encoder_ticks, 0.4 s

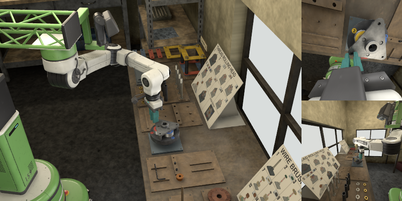R joints -80 77 94 117 -76 -91 -76, 677 125 921, 1 -1 -100, 62 -79 1, 14. Torso joints 427. Base. Camera 945 -1154 1962, -17 80 -58, 98 18 -5
1139,2925,3122,3380,1179,1010,1188,14,427,0,0,2048

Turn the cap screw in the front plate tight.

1136,2925,3125,3382,1179,1002,1185,13,428,0,0,2049
